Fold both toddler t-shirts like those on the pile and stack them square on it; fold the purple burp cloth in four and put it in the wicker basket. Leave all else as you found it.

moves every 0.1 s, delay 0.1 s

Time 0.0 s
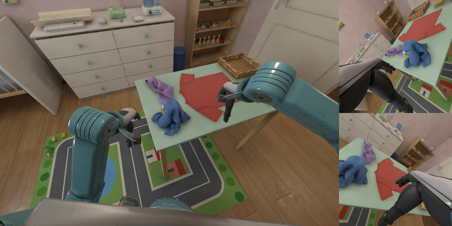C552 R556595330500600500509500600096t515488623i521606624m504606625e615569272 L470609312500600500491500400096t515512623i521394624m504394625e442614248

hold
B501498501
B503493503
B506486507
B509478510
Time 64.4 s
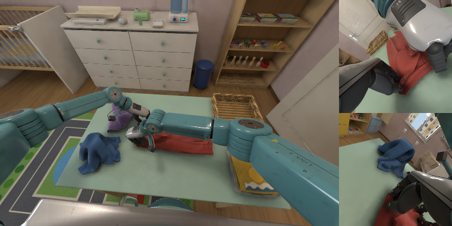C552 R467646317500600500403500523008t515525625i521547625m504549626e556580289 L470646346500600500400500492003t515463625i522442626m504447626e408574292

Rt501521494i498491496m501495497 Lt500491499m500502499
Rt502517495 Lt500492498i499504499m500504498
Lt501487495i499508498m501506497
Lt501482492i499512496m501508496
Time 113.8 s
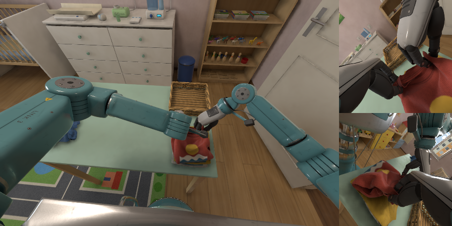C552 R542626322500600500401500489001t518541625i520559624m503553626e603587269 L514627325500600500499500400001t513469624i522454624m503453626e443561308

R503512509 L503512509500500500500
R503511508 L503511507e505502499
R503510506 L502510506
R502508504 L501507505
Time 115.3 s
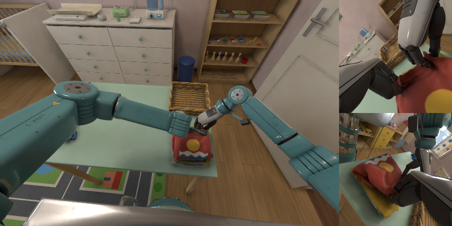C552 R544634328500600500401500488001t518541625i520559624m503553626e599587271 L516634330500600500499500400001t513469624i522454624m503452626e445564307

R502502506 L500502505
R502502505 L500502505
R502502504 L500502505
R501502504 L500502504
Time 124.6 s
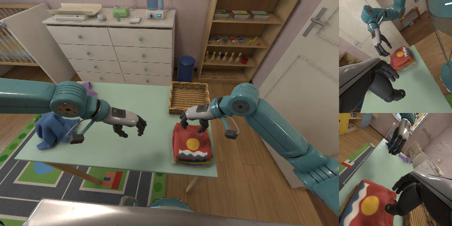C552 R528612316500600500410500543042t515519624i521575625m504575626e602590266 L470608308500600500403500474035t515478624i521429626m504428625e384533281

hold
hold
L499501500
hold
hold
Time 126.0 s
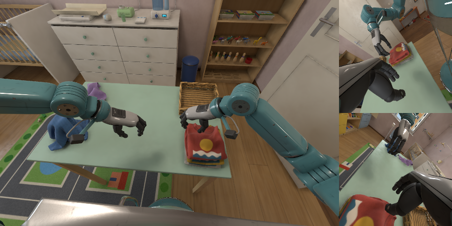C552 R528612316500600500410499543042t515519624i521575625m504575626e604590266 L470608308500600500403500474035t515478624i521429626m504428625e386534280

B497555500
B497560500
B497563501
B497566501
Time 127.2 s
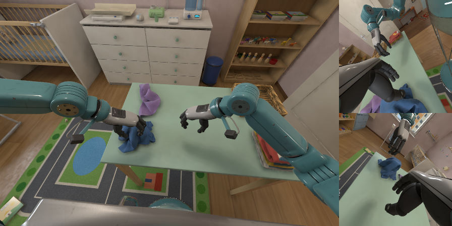C552 R528612316500600500410500543042t515519624i521575625m504575626e605590266 L470608308500600500403500474035t515478624i521429626m504428625e387534280

B498550501
B498544500
B498538500
B498531500
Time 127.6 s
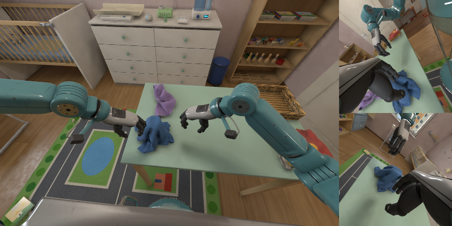C552 R528612316500600500410500543042t515519624i521575625m504575626e604590266 L470608308500600500403500474035t515478624i521429626m504428625e386534280

B499524500
B499516500
B500509500
hold
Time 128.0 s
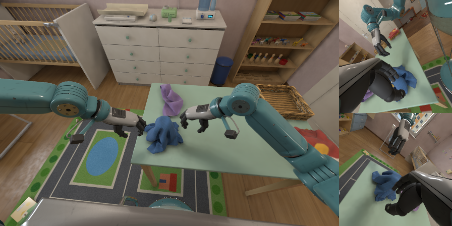C552 R528612316500600500410500543042t515519624i521575625m504575626e603590266 L470608308500600500403500474035t515478624i521429626m504428625e385534280

hold
hold
hold
hold
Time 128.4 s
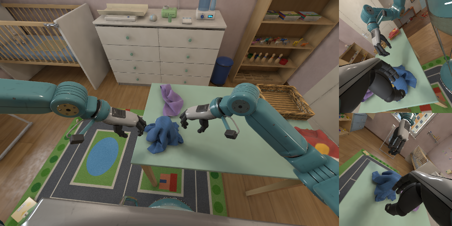C552 R528612316500600500410500543042t515519624i521575625m504575626e602590266 L470608308500600500403500474035t515478624i521429626m504428625e384534280

R499502501t500502500i500498500m500497500 L502503500500501500500t500498500i500502500m500503500
R497505502500499500500t500505500i500495500m500495500 L506506500500502500500t501495499i500504499m500502499
R495508502500497500500m500495500 L509511501500504500500t500498500i500502500m500502500
R494511503500497500500t500504500i500495500m500495500 L511514502500505500500t500495499i500504499m500502499
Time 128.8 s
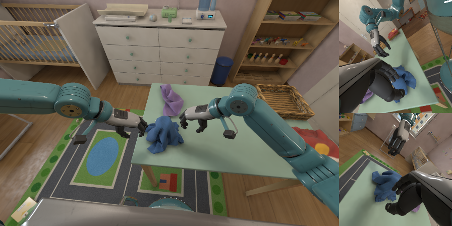C552 R527613317500600500409500542036t515521624i521572625m504572626e601591266 L472610308500600500403500476030t515476624i521431625m504430625e385534282

R493514504500497500500t500504500i500496500m500496500 L512517501500506500500t501490498i500507498m500504499
R493516504500496500500 L513519501500506500500t500501500i500499500m499500500
R493516504500496500500t500504499i500497499m500498499 L512521501500507500500t500504501m500499501
R494517503500496500500t500501500i500499500m500499500 L511521501500507500500
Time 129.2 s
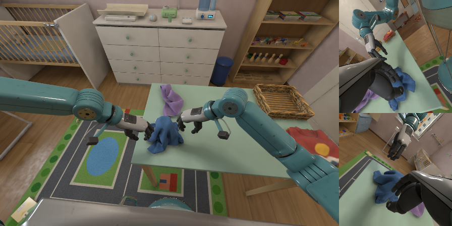C552 R524619319500600500407500536027t515526624i521568625m504567625e599592267 L477618309500600500401500485023t516471623i521434624m504432625e391537289

R495518503500496500500t500503499i500498499m500498499 L509521501500507500500
R496519502500496500500t501510498i500494499m500496499 L507522501500507499500e510517508
R497520501500496500500t500500501i500500501m500501500 L506522501500507499500e508518506
R498521501500496500500t500502500i500499500m500499500 L504522500500506500500
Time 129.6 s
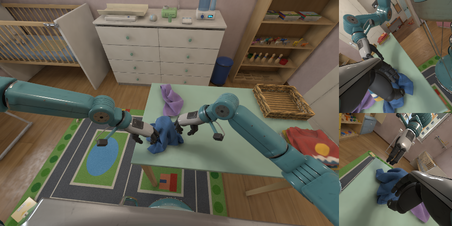C552 R522627320500600500405500531017t516532623i521563624m504565624e596593267 L481627309500600500400500496030t515476624i521431625m504431625e396542294

R498520501500497500500t499495501i500503501m500502501 L502522500500505500500
R499521500 L500522500500503500500
R500520500 L500520500
R500518500i500501500 L500518500
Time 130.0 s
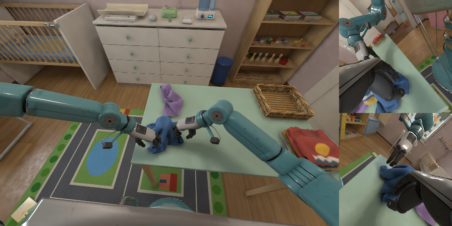C552 R521636320500600500404500527023t515528624i521566625m504566625e594595265 L482636309500600500400500502030t515476624i521431625m504431625e400548296

R500514500 L500514500
R500510500 L500509500
L500504500
hold
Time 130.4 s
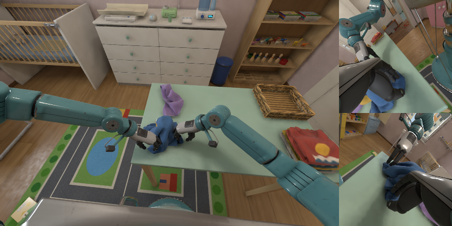C552 R521642320500600500404500527024t515528624i521567625m504566625e593597264 L482642309500600500400500502030t515476624i521431625m504431625e401552296

hold
L500500500500501500500
hold
R501501500 L500501500500500500500
R501502500 L500502500
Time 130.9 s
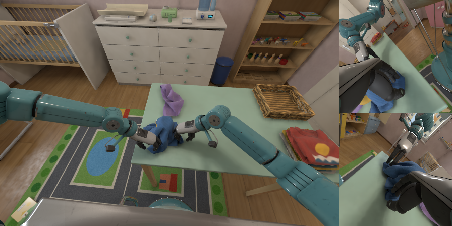C552 R521642320500600500404500527024t515528624i521567625m504566625e593597264 L482642309500600500400500503030t515476624i521431625m504431625e402552297

R500503500 L500503500
R500505500500499500500 L500504500
R500506500 L500506500
R500506500 L500507500
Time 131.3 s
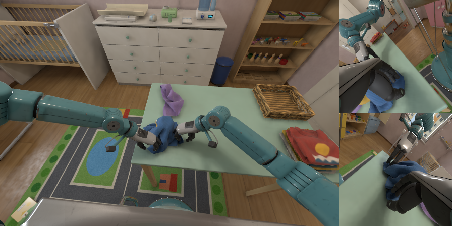C552 R521643320500600500404500527024t515528624i521567625m504566625e593597264 L482643309500600500400500503030t515476624i521431625m504431625e402553297

R500507500 L501506500
R500507500 L501506501
R500505500 L500505501
R500503500 L500504500
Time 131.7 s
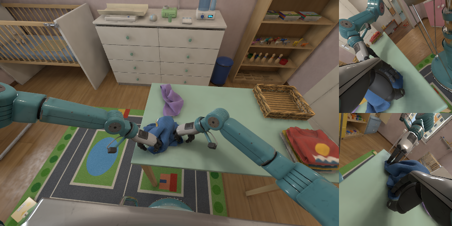C552 R522646320500600500404500527024t515528624i521567625m504566625e593598263 L482646309500600500400500503030t515476624i521431625m504431625e403555297

R501503500
Rm500501500
hold
Li500498501
Lm499499500
Rt500504500i500496500m500496500 Lt500495500i500503501m500505500
Li500504500
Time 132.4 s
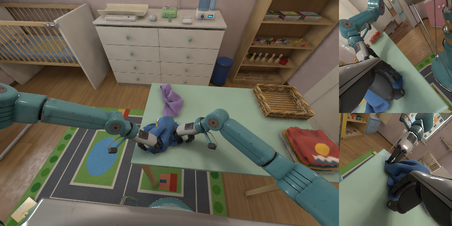C552 R522646320499600500404499527024t515527624i521566625m504566625e593598263 L482646309501600500400501503029t515476624i521432625m504431625e403555297

Ri500496500m500496500 L499503500500501501500i500505500m500505500
R501503500500500499500t500503500i500495500m500496500 Lt500496500i500506500m500505500
Rt500503500i500495500m500496500 Lt500496500i500506500m500505500
Rt500503500i500494500m500496500 Li500501500m500505500
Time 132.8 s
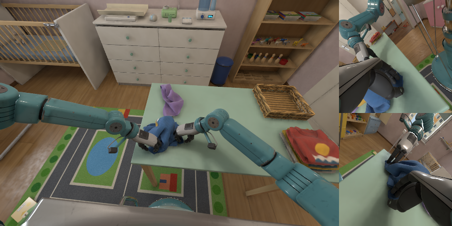C552 R521646320499600500404499527016t515531624i521564626m504562625e593598263 L483646309501600500400501504020t515471624i521435626m504437625e403555297

Rt500503500i500494499m500495500 Lt500496500i500500499m500505500
Rt500503500i500493499m500495500 Lt500496500m500505500
Rt500503500i500494499m500495500 Lt500496500m500506500
Rt500503500i500495500m500495500 Lt500496500m500506500
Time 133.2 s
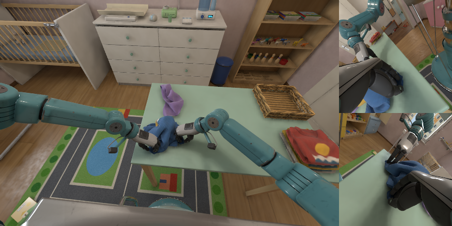C552 R521646320499600500404499527007t515535624i521558625m504557625e593598263 L483646309501600500400501504012t516466624i521435625m504443626e403555297

Rt500503500i500495500m500495500 Lt499496500m500506500
Rt500504500i500495500m500495500 Lt499496500m500506499
Ri500494499m500495500 Lt500496500m500506499
Rt500504500i500494499m500495500 Lt500495500
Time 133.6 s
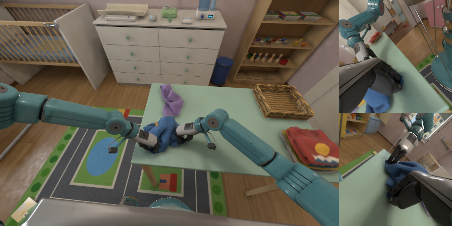C552 R521646320500600500404499527000t515538624i521553626m504552625e593598263 L483646309501600500400501504005t515462624i521435625m504449626e403555297

Rt500504500i500494498 Lt500495500
Rt500506500 Lt500494500i500499500
Rt500507499i499498499
Rt500507499i499501500 Lt500495499i500502500m500502499
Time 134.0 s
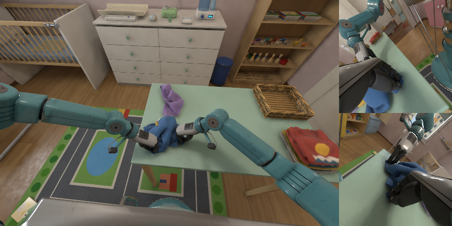C552 R521646320500600501404500527000t515540625i522549625m504548626e593598263 L483646309501600500400501504000t515457625i521435625m504452626e403555297

Rt501506498i499498500m501497499 Lt501488494i500508498m501506497
Rt502514494i499491497m501494497 Lt502478491i499515496m501509496
Rt503522490i498485494m501492496 Lt502477490i499515495m501509495
Rt504524489i498484493m501492495 Lt501483492
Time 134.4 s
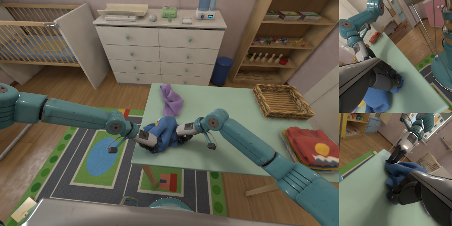C552 R521646320500600500404500526000t514543625i521550625m504547625e593598263 L482646309500600500400500504000t517449622i521440624m505454625e403555297

hold
Ri495488494 Lt501484492
Ri496486493m498493496
Ri497485493
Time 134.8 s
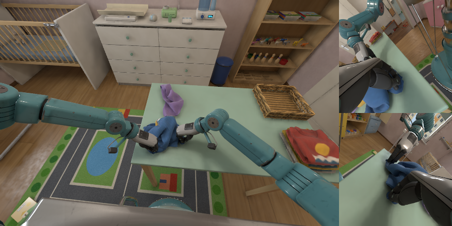C552 R522646320500600500404500527000t516544624i522549625m507545624e593598263 L482646309500600500400500504000t517448622i521440624m505456623e403555297

hold
hold
hold
hold
R501499500 L498499500e500495501
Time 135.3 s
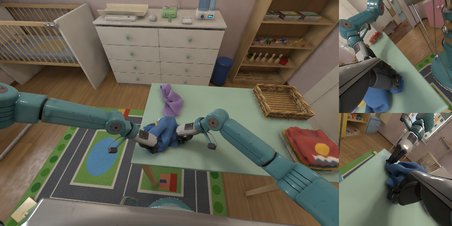C552 R522646320500600500404500526000t515545624i520550626m506545625e593598263 L482646309500600500400500504000t517448622i521440624m505457623e403555297

R503495500i499483492 L498495500
R504490499 L500490500
R505485498 L501486499
R507482498 L500482499
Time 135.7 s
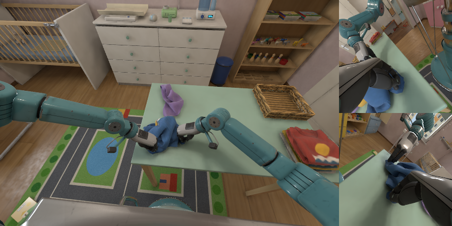C552 R522644320500600500404500527000t515545624i520551626m506545625e594597263 L482644309500600500400500504000t517447622i521439624m505457623e403553297

R507480497 L500480499
R508480496 L501480500500499500500
R509481496 L501481500t501486492m500501498
R509481496500499500500t501505498i500495498m498503500 L502481500500499500500t501489493i499511496m500500498
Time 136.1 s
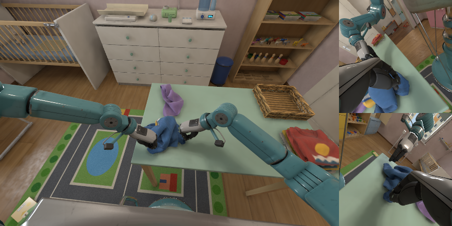C552 R526636318500600500404500527000t515545624i520551626m506545625e598595263 L482636309500600500400500503000t517447622i521439624m505457623e400549296

R509481496 L502481500500499500500t499497497i500505499m499497500
R510482495i500495498m498503500 L503482500500499500500t499506501i500499501m499495502e498488500
R511482494t501505498 L504482500500499500500t498507501e500488501
R511482494500499500500t501500499i500498499m499502501 L504482499500499500500i500499500e499489500
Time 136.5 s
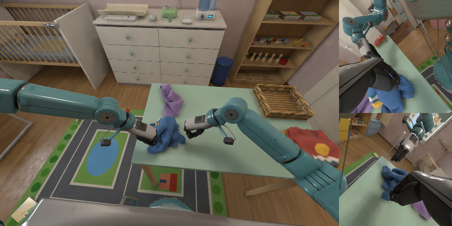C552 R530628316500600501403500526000t514545623i521552626m504548625e603592263 L483628309500600500400500502000t516449621i521439625m504455623e399544296

R511482494t500499499m499502501 L504482500500499500500
R511483493 L505483500500499500500
R512483492499499500500 L505483500i500501500
R512483492 L505483500500499500500
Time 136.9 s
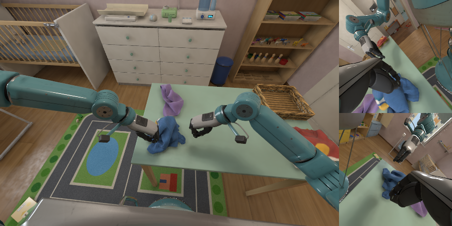C552 R534620314500600501403500525000t514544623i522552626m503549625e607589262 L485620309500600500400500500000t516452621i521438625m504453623e399540296

R512483492i500498500 L506483500500498500500t498506503i500503501m500496502
R513484491 L507484501i500503501
R514485491500499500500 L507485501499499500500t498506502i500505500
R513486492 L506486501i500507500
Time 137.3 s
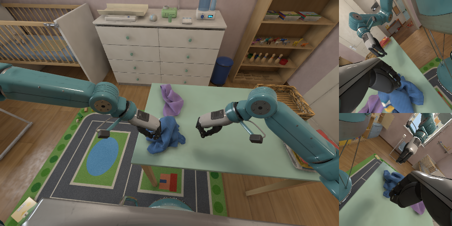C552 R540613310500600500403500524000t514544623i522552626m503549625e613586260 L487613309500600501400500498000t516455623i521440626m504451625e399537296

R511488493i500499499 L506488500500499500500i500507499
R508491494 L505491500t499501500i500506499
R506495495 L503494501t500494498i500505498m500503499
R503497498 L501497501t501485494i499509496m500506497
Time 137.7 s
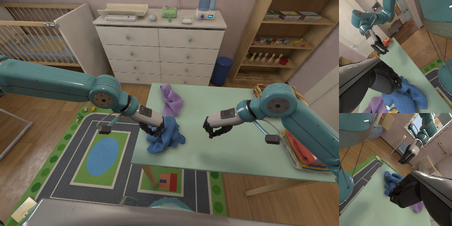C552 R545607307500600500403500523000t513543623i522550625m503550625e617583257 L490608309500600500400500497000t515459624i521447626m504450625e400534297

Lt501483493i499510495
Ri501502500 Lt500493497i499504498m500502499
Lt500501500i500499500m500499500
Rt501501499
hold
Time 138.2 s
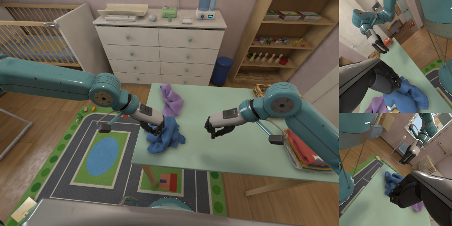C552 R545607306500600500403500523000t513542623i522549625m503550625e618582257 L490607309500600500400500497000t514457623i521447625m504450625e400534297

Rm501499500 L501500500
hold
Lt499499500
Rm500499499 Li500502500
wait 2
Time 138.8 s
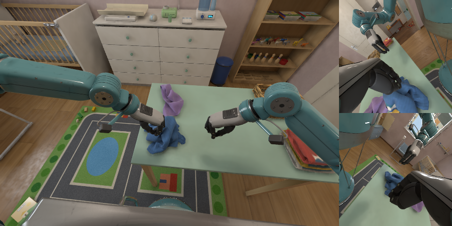C552 R545607306500600500403500523000t513541623i522548625m504550626e618582257 L490607309500600500400500497000t514457623i521446625m504450625e400534297

R498500501500502500500t500499500i501507502m500501500 Lt500501500i500499499m500499500
R496501502500504500500t500489501i502515503m500510501 L499500500t499510501i500491500m500489501
R493501503500507500500t500478501i501524502m499517501 L498501500t499520501i500485501m499481501e498497499
R491501503501509501500t500477500i500525500m500518500 L497501500500500499500t500522500i500481500m501480500
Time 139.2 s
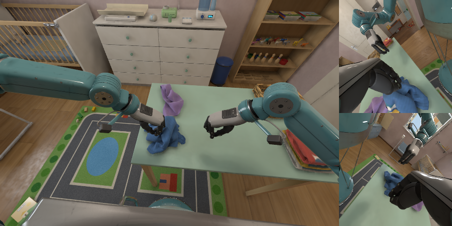C552 R545607307500600500403500526000t513539623i523552626m504552625e617582257 L490607309500600500400500497000t514459624i521445625m504448625e400534297

R490502504501511501500t501484500i499512498m501514499 L498502500500501499500t501516500i500486500m501485500
R489503505500513500500t501493500i499508498m501510499 L497503500t501508500
R488504506500513500500i499503499 L497504501500501499500
R488504506501513501500t501500501 L497505501
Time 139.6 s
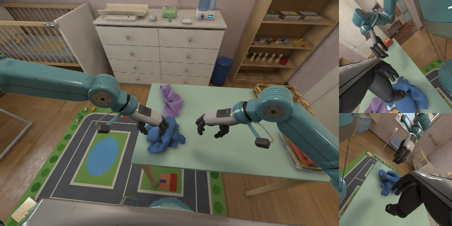C552 R540608308500600501409499541040t514517623i523573626m504571625e615585258 L489607309501600500400501498039t514481624i521426625m504427625e399534296

R489505506501514501500 L497506500500501500500t501500500
R490507505501514500500t501501500i499500500 L497506500500501500500
R490507505501513500500 L498507500500501499500
R490508505501513501500t500501500i500499500 L498508500500501499500
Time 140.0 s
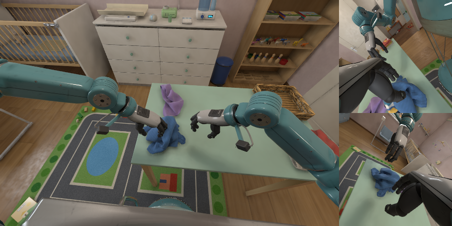C552 R535610311499600502419498559043t514517624i522576626m504574625e610589259 L488610309502600500400502499041t515482624i521426625m504426625e398536296

R490509506500513501500t500501501i500499500 L498509500
R490509506500513500500 L498509501500501499500
R491510506501513500500 L498510501
R491510505501513500500 L498510500
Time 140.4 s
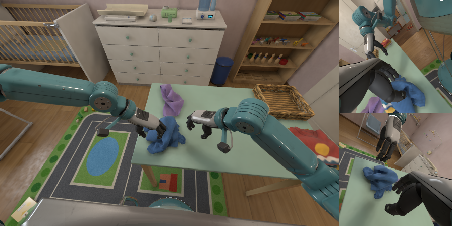C552 R531614314499600502432498574041t515518625i521575626m504574625e604594259 L487614309503600500400503501041t515481624i521426625m504426625e398538295

R491511505501514501500 L498511500500501500500
R492511505501514501500 L499511500
R493512505500513500500 L499512500500501499500
R493512506500513500500 L499512500500501499500
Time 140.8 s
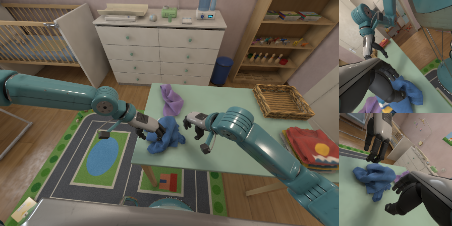C552 R527618316498600504449496586041t515519625i521575626m504574625e598599257 L487618310503600500400503502041t515481624i521426625m504426625e398541295

R493513506501513500500 L499512500500501499500
R493513505501513500500 L499513500e503505502
R493513505501513501500 L499513500500501500500
R493513505501513501500 L500513501500501500500
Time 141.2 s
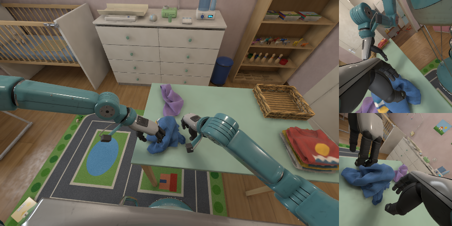C552 R524624318499600504467496594041t515519625i521575626m504574625e590603256 L486624309505600500400505503041t515481624i521426625m504426625e399544296

R494514505501510500500 L500514501500501499500
R494516505500506500500 L500516500
R495519506 L500518500
R496521506 L500521500
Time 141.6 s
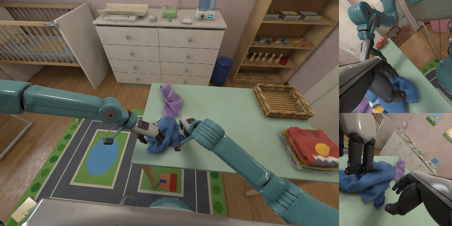C552 R522630320499600505481495598041t515519625i521575626m504574625e584606254 L486630310505600499400505504041t515481624i521426625m504426625e400548296

R497521505 L500521500
R497519504 L500519499
R497514503 L500514500
R498510502 L500510500e504503502
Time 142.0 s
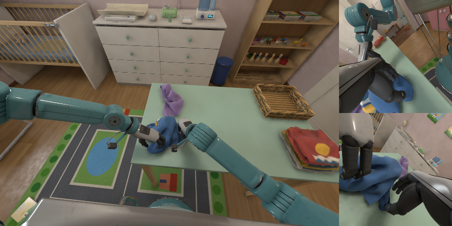C552 R520639323499600505481495598041t515519625i521575626m504574625e582607253 L486638309505600499400505505041t515481624i521426625m504426625e402553297

L500505500
hold
R500500500
hold
hold
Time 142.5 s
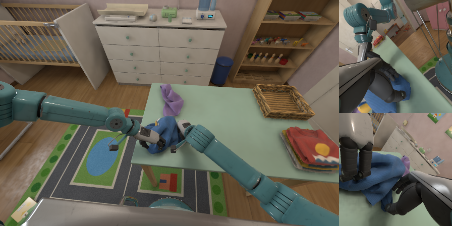C552 R520641323499600505481495598041t515519625i521575626m504574625e582607252 L486641310505600500400505504041t515481624i521426625m504426625e403554297

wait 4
R500501500 L500501500
R500502500 L500503500
R500504500500501500500 L500505500
R500506500 L500505500
R500507500 L500506500
